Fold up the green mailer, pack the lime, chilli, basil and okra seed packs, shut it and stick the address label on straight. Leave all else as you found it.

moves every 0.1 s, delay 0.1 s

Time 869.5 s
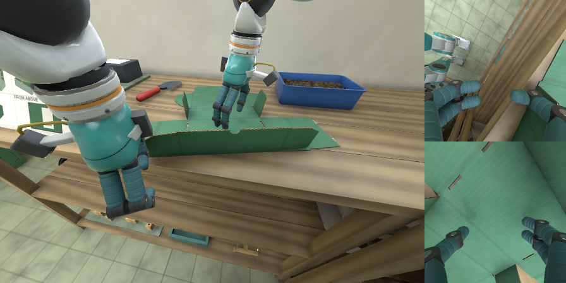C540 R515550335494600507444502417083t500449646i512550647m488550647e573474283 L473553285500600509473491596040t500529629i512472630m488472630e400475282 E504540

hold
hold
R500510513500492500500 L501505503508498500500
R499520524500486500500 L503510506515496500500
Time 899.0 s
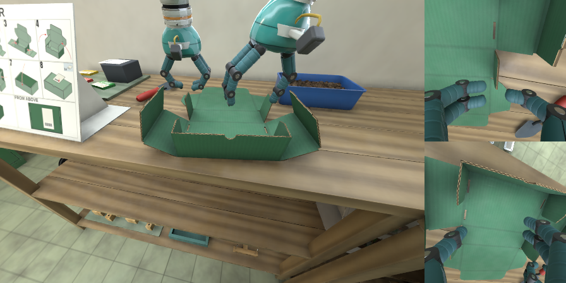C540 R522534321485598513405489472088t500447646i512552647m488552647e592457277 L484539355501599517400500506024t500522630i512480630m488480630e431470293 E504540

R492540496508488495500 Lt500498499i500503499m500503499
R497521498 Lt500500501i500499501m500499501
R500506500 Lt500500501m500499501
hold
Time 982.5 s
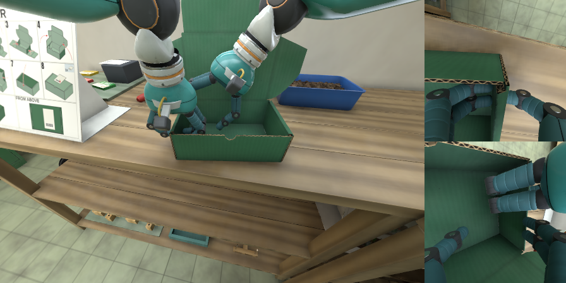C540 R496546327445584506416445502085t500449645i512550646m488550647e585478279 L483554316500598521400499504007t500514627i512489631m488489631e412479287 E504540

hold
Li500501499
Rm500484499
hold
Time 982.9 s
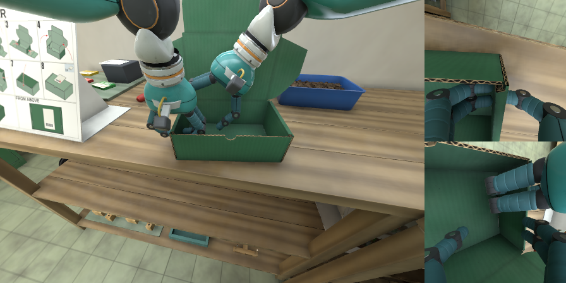C540 R496546327446584506416445502084t500449645i512550646m488549647e585478279 L483554316500598521400499504007t500514627i512489630m488489631e412479287 E504540

Rm500485499
Lt500498499
R502513499 Li500500501
R501509499i500484502m500487500
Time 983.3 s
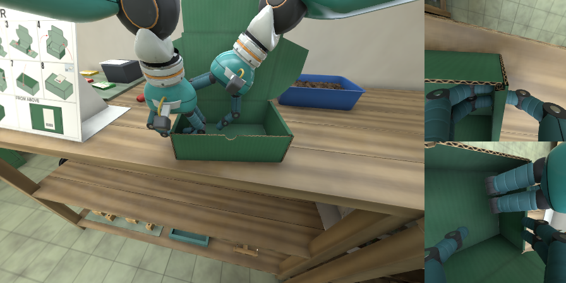C540 R496546327446584506416446502083t500449645i512549646m488548647e585478279 L483553316500598521400499504007t500514627i512490630m488490631e412479287 E504540

R500506499i500485502
R499504499m500489500
R499502499i500488501m500491500 Li500500499m500501499
R498498500i500489500m500507500 Lt500499499
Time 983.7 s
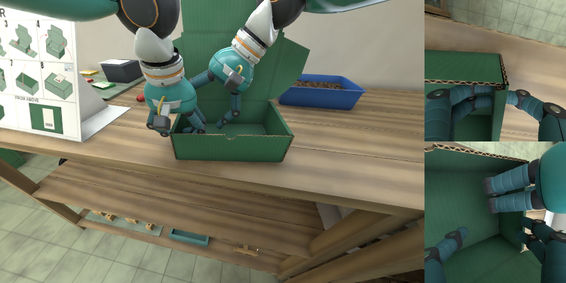C540 R496545326448585505415447503076t500448645i512546648m488538647e584476280 L483553316500598521400499504007t500514627i512489631m488490631e412479287 E504540

R498492500m500512500
R499482499i500495499m500512500e499484503 L500500501500500501500
R500478499i500503499e501483502 L500500500
R500487499i500511499e500491501
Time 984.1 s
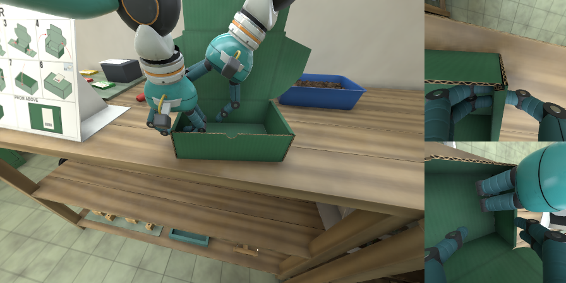C540 R495539326450586505414450503077t500448645i512537648m488548647e584472280 L483553316499598521400498504007t500514627i512489630m488489631e412479287 E504540

R500497500i500512499e499498500 Li500501500
hold
hold
hold
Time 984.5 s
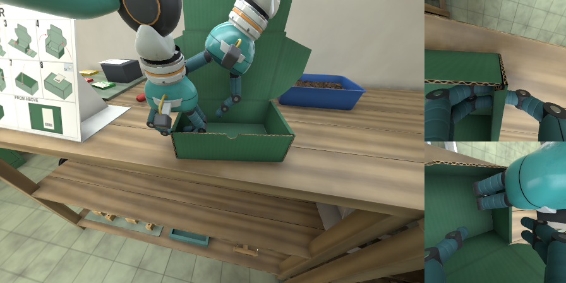C540 R495537326450587505413450503084t500448645i512549647m488549647e584470280 L483553316499598521400498504007t500514627i512489630m488489631e413479287 E504540

hold
R500502500
Li500501500
R500502500 Lt500500499
Lt500500499
Lt500499500
Lt500499500
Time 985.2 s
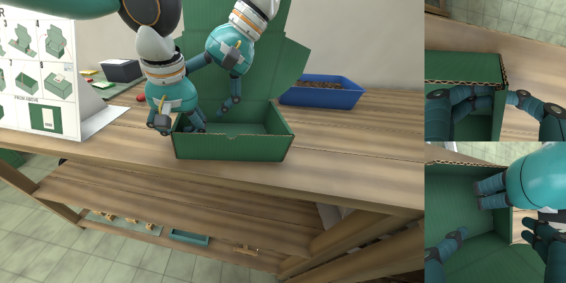C540 R495537326450587505413450503084t500448645i512549647m488549647e584470280 L483553316499598521400498504007t500514627i512489630m488489631e413479287 E504540

E514492
E541476
E575456
Lm500502499 E603439
Li500501499 E618430
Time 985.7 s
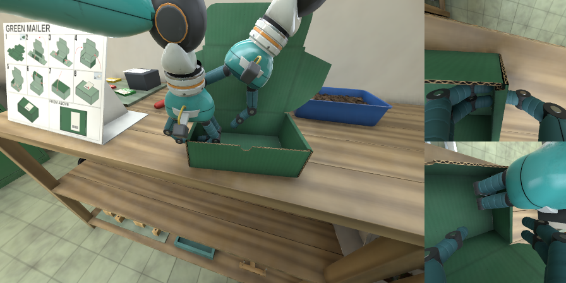C535 R509539325451587512415450515084t500448645i512549647m488549647e590472268 L496555317502598521402498518007t500514627i512489630m488489631e422481298 E512536

E615432
E595444
E561464
hold
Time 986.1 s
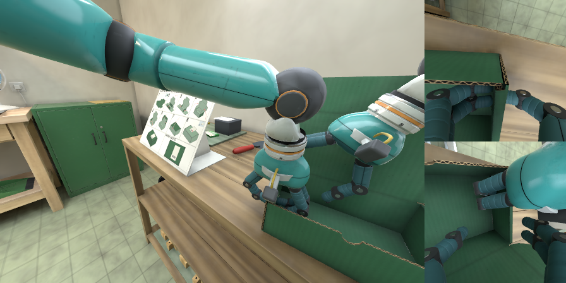C519 R554546309463587533431450553084t500448645i512549647m488549647e599479220 L539562308512598518421498561007t500514627i512490630m488490631e464488325 E540519

hold
hold
hold
hold
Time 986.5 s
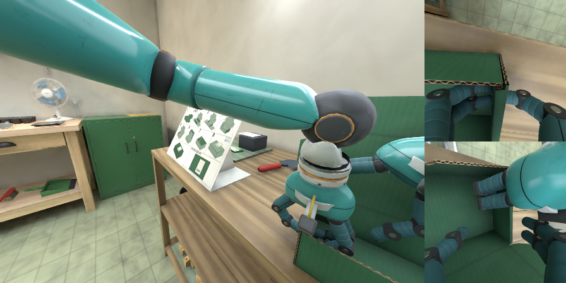C515 R563548303466587537438450560084t500448645i512549647m488549647e598481210 L547564303513598516428498570007t500514627i512490630m488490631e475490329 E546516

hold
R509491481 Lt500503500i500497500m500498499
R518482462 L499500501t500513502i500487500m500487499
R521479453499500498500e520479456 L500498501t500515503i500484500m500484499
R519482451497500497500e516477457 L500496500t500509502i500489500m500488500
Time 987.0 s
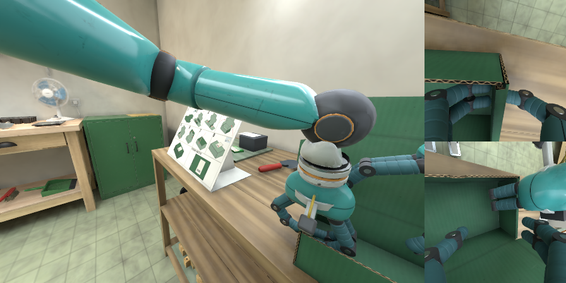C515 R568543292467587537437450560084t500448645i512549647m488549647e603478202 L547563304513598516428498570019t500521628i512484630m488484630e475490329 E546516

R517486450496501494500e512476459 L500488500t500501501i500496501m500495501
R515490449494501492500e508476461 L500479500t500497500m500500501
R514491449494501491500 L501470501
R514492448494502490500 L499465502i500501500m500501500
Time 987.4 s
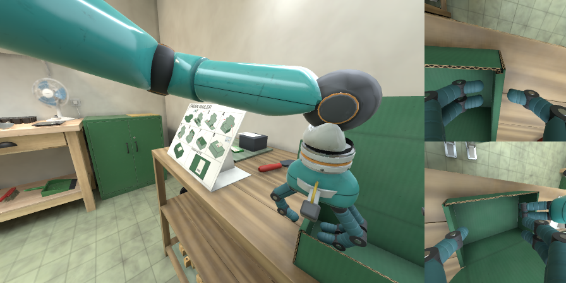C515 R575537271476592532434460564084t500448645i512549647m488549647e608467183 L547557304514598516428498570031t500525630i512476631m488476631e475487329 E546516

R513494449493502490500 L485463503
R512493449493501490500 L471461505
R512493449493501490500 L463460510499496500500
R513493449494502490500 L461463514499493500500
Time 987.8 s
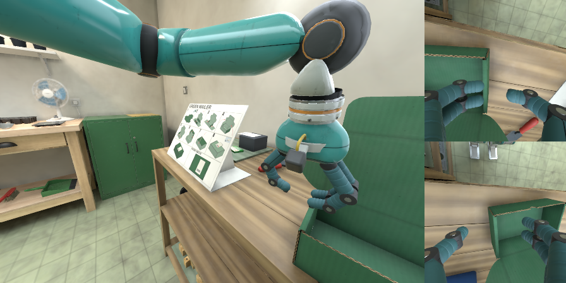C515 R580534251489596526431474568084t500448645i512549647m488549647e608459167 L541542305514598516428498570030t500524630i512477631m488477631e468477332 E546516

R514493448494502490500e490484460 L460465518499491500500
R513493448493502491500 L460467521499490501500
R513493449493502491500 L460468522499490501500
R512495452494501491500 L460470522499490501500
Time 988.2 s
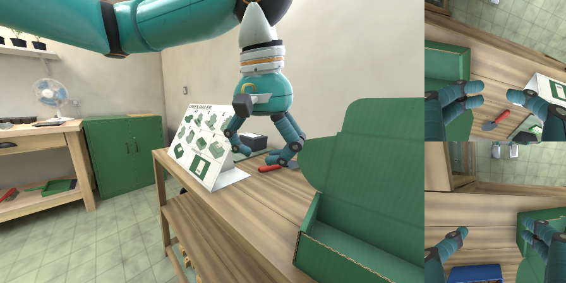C515 R587531225506598516431492572084t500448645i512549647m488549647e604454149 L522525314512598517419500559030t500524630i512477631m488477631e449467335 E546516

R507496470496501494500 L461468523499489500500
L460468523499489500500
R500500500 L460470524499490501500
L460470524499490501500
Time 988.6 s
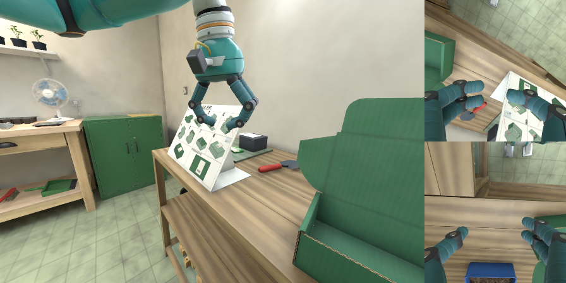C515 R589530215513598512431500573084t500448645i512549647m488549647e600452138 L507513322510598517412501547030t500524630i512477631m488477631e429458332 E546516

L459471523499489500500
L457473522499489500500
L455477523499490501500
L454480523499490501500
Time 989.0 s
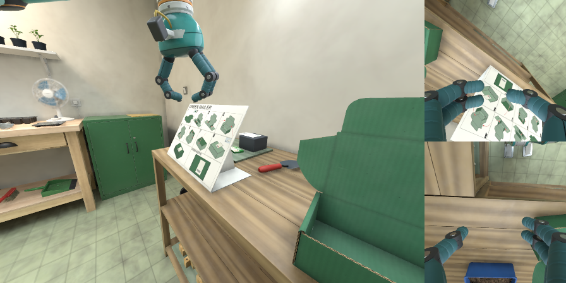C515 R589530215513598512431500573084t500448645i512549647m488549647e600452138 L486499333507598517405502531030t500524630i512477631m488477631e410451323 E546516

L452483522499489500500
L451486521499490500500
R500500500 L450489521499490500500e472494470
L449491521499490500500
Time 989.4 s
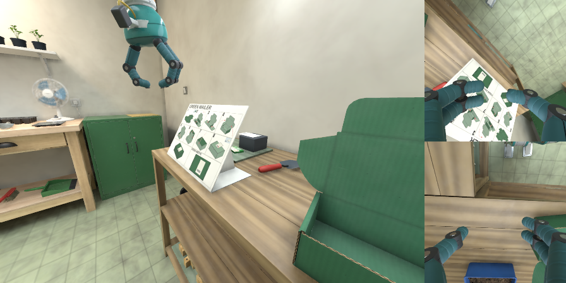C515 R589530215513599512431500573084t500448645i512549647m488549647e600452138 L468493342505599516402502518030t500524630i512477631m488477631e394446310 E546516

L450492521499490500500
L450491521499489501500
L450491521499489501500
L453492519499491500500
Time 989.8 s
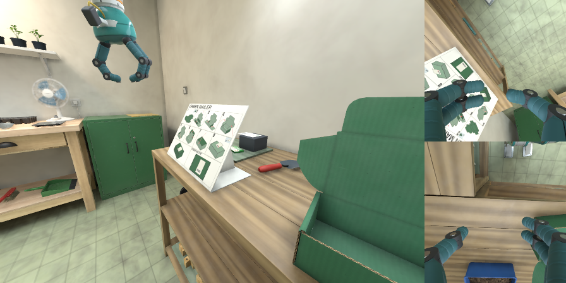C515 R589529215513599512431500573084t500448645i512549647m488549647e600452138 L446489351503599515400503503030t500524630i512477631m488477631e385444298 E546516

L471495512500494500500
L490499504
hold
hold
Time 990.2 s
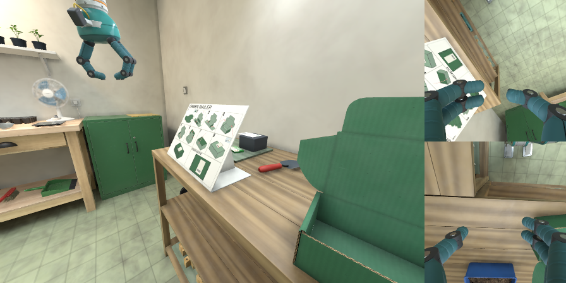C515 R589529215513599512431500573084t500448645i512549647m488549647e600452138 L433487357502599514400503493030t500524630i512477631m488477631e382443293 E546516

hold
L500500500
R500499500
hold
R501499500
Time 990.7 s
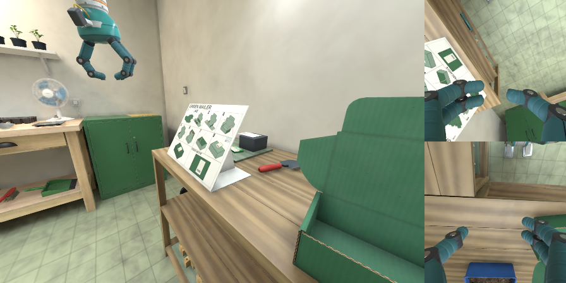C515 R589529215513599512431500573084t500448645i512549647m488549647e600452138 L433487356502599514400503493030t500524630i512477631m488477631e382443293 E546516

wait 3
Lt500502502i500498502m500498502
Lt500511510i500488511m500488511
Lt500529517i500469517m500469517
Lt500541514i500461514m500461514
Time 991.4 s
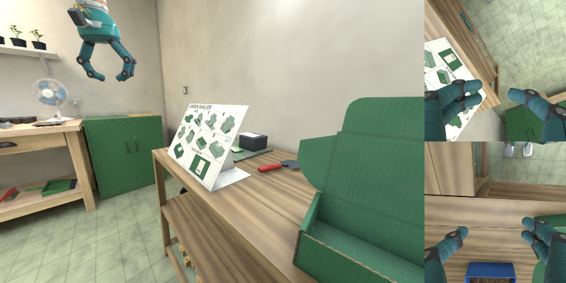C515 R590529215513599512431500573084t500448645i512549647m488549647e600452138 L433487356502599514400503493042t500530636i512470637m488470637e382443293 E546516

Lt500539506i500465506m500466506
Lt500524500
Lt500513498i500487498m500487498
Lt500505499m500493499
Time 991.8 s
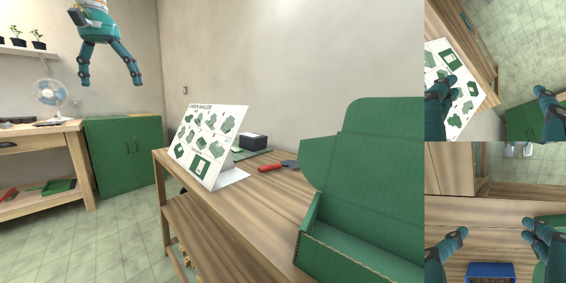C515 R590529215513599512431500573084t500448645i512549647m488549647e600452138 L433487357502599514400503493123t500572646i512431648m488432648e382443293 E546516

hold
hold
B500501499
B499503496
B499506492
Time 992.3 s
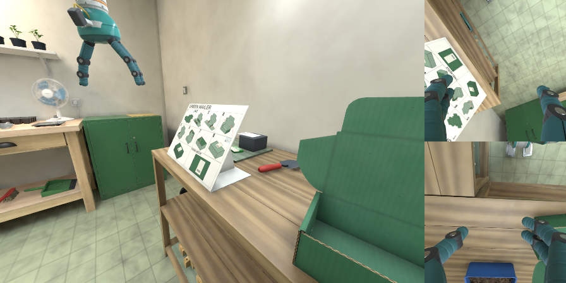C515 R590529215513599512431500573084t500448645i512549647m488549647e600452138 L433487356502599515400503493126t500575645i512426646m488426647e382443293 E546516

B498510488
B498513485
B497516482
B496519478
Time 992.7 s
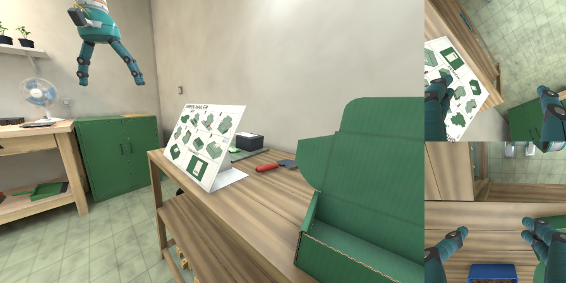C515 R590529215512599512431500573084t500448645i512549647m488549647e600452138 L433487356502599515400503493126t500575645i512426646m488426647e382443294 E546516

B496521475
B496523472
B496526469
B495528466
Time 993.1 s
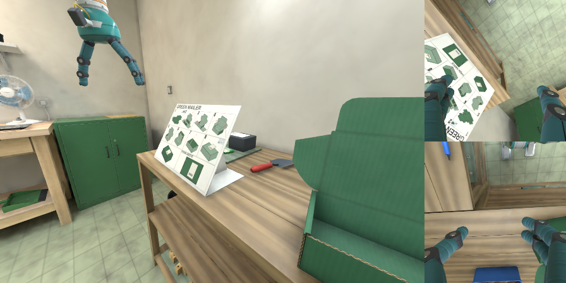C515 R590529215513599512431500573084t500448645i512549647m488549647e602452139 L433487356502599515400503493126t500575645i512426646m488426647e382443292 E546516

B495531463
B495533461
B494534460
B494535458
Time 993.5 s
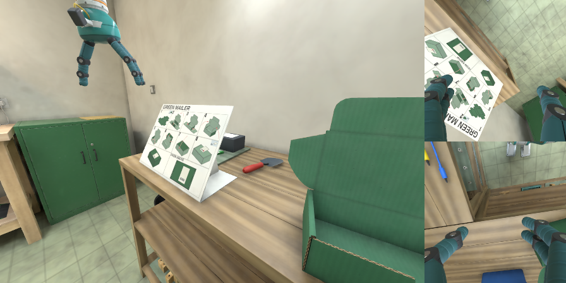C515 R590529215513598512431500573084t500448645i512549647m488549647e602452139 L433487356502599514400503493126t500575645i512426646m488426647e383443291 E546516

B494536456
B494538454
B494539453
B494540452
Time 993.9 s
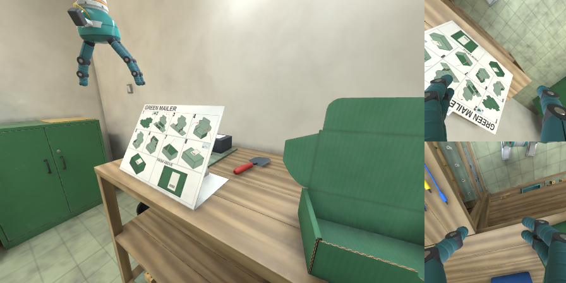C515 R590529215513598512431500573084t500448645i512549647m488549647e603452139 L433487356502599514400503493126t500575645i512426646m488426647e382443291 E546516

B494541452
L500500500 B493540453
B493539453
R500500500 B494540452
